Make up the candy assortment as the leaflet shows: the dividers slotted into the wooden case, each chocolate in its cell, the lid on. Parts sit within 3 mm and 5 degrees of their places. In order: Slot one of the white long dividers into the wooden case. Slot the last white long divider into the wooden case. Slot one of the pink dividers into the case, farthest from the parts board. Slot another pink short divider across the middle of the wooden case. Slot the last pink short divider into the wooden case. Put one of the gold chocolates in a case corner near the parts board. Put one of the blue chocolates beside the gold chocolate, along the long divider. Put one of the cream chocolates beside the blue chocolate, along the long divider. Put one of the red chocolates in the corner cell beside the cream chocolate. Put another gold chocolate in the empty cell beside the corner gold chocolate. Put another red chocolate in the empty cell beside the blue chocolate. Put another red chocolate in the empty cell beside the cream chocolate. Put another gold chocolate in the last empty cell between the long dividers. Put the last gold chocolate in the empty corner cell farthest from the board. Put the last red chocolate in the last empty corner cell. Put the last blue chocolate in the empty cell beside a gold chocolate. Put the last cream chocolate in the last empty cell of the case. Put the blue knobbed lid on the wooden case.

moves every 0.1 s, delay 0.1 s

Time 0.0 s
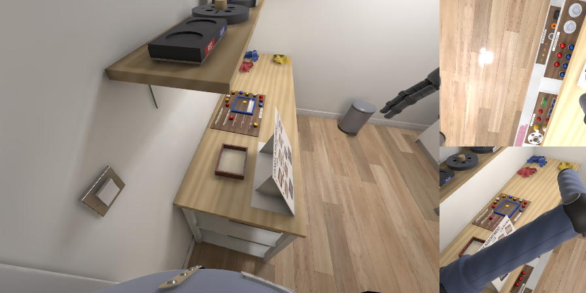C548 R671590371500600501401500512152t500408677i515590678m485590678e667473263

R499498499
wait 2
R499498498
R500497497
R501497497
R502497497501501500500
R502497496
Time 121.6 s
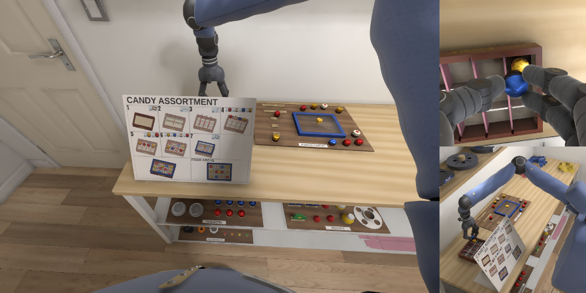C548 R492614422508600498598492481017t500481676i515519678m485521677e566495356

R488511500
R495508499
R498504499
hold
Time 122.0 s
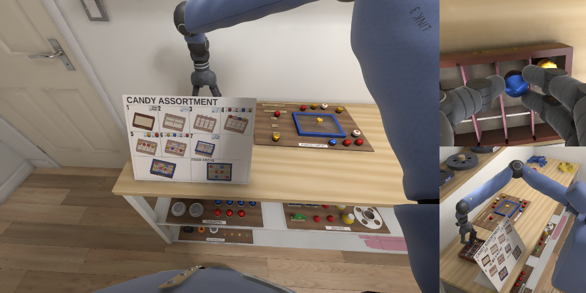C548 R486618422508600498598492481017t500481676i515519678m485521677e561499357

hold
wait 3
R500500499
hold
hold
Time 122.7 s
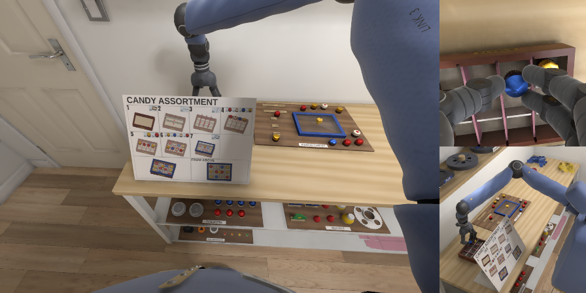C548 R486619422508600499598492481017t500481676i515519678m485521677e561499358

hold
R499502499
R499505500501499499500
R499507500
R498506499
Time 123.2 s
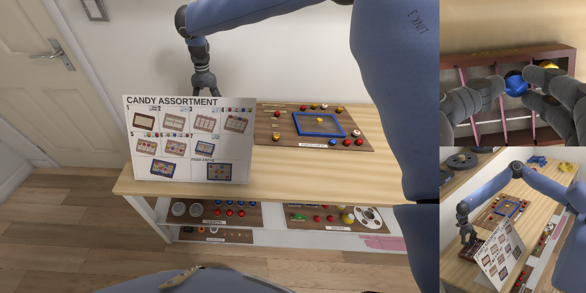C548 R486620422508600499598492481017t500481676i515519678m485521677e561500358

R498504499
R499502499
hold
hold
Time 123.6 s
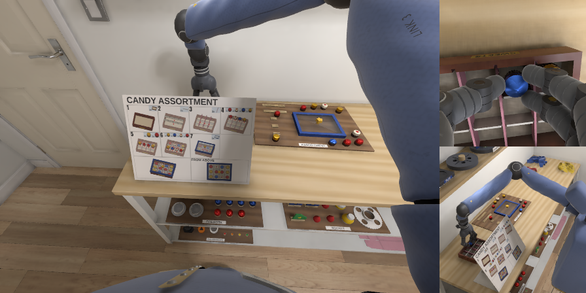C548 R486623422508600499598492482017t500481676i515519678m485521677e560501358

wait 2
Rt500505499i500495499m500496499
Rt500502500i500498500m500499500
Rt500499500i500501500m500501500
Rt500498500i500502500m500502500
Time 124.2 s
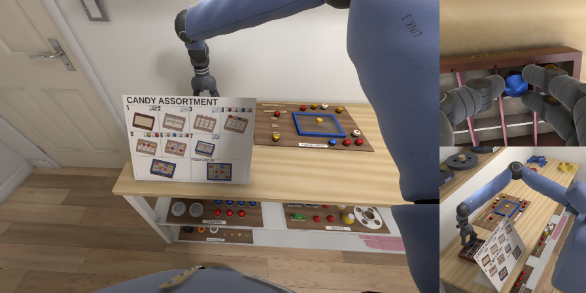C548 R486623422508600499598492482018t500480677i515520678m485521677e560501358

Rm500502500
Ri500501500
Rt500499500i500502500
Rt500498500m500499500
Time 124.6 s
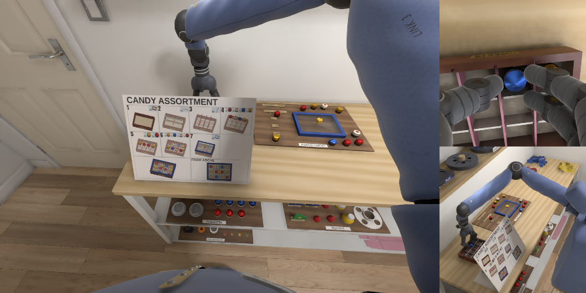C548 R486623422508600499598492482022t500478677i515522678m485523678e560501358

Rt500498500m500500501
Rt500498500
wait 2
R505495493499500496500t500496500i500504500m500504500
R512492488498500492500e484484493
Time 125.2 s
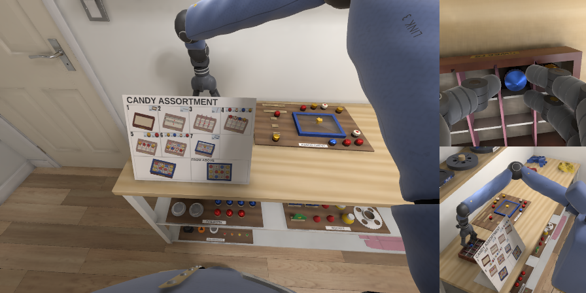C548 R486623422508600499598492482026t500475677i515523678m485523678e560501358

R514491486498500491500e477477490
R513493487499500491500e479483492
R508499492e487496498
R503504498499500498500
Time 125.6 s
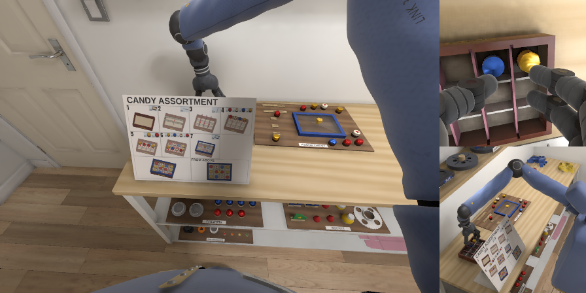C548 R492620417520598497596480482033t500472677i515527678m485527679e554493355

R501504501
R499501501
R499499501
hold
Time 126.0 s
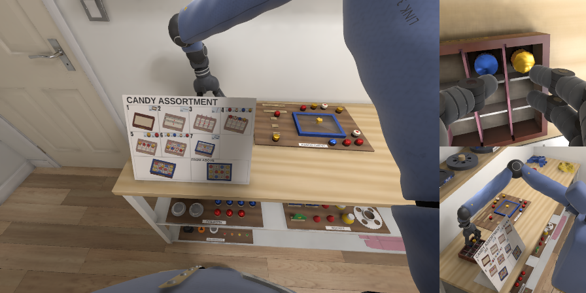C548 R493621417522598496596478482033t500472677i515527678m485527679e552493355

hold
R499498499
R499494498
R499490497
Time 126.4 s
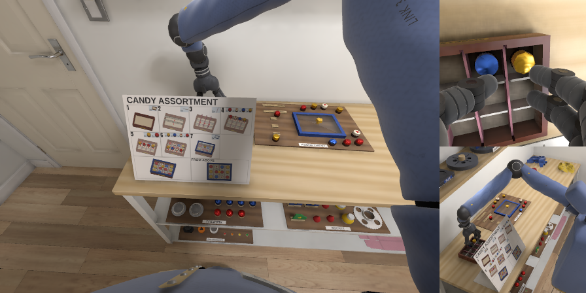C548 R493621417522598496596478482033t500472677i515527678m485527679e552493355

R499491497
hold
hold
hold
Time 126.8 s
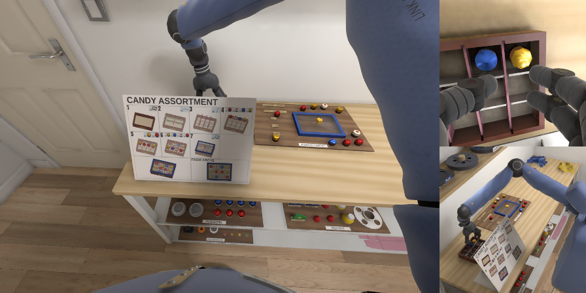C548 R493619417522598497596478482033t500472677i515527678m485527679e552492354

R504492499
R510486497
R522486495501499501500
R535491493
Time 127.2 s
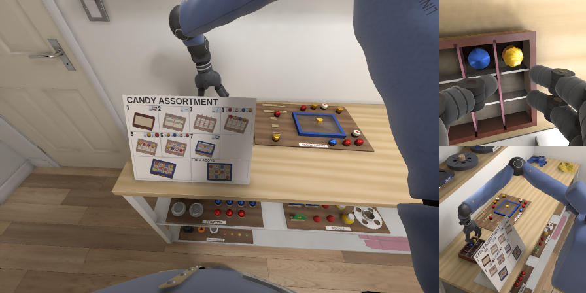C548 R496615416521598497596478483033t500472677i515527678m485527679e555490353

R547496491500499501500
R553498490499499501500
R556498490500499502500
R557498489e552494487
